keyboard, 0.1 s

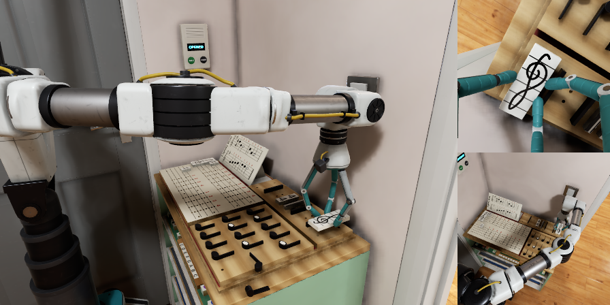R 233 405 604, 0 100 -1, -41 1 91, 35, tips 0 -31 199, 14 15 197, -14 15 197. Base. Camera 1249, -2 34 94, 100 5 0

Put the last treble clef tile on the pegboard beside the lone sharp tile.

> x12 thumb 0 -1 0 index 1 1 0 middle -1 1 0
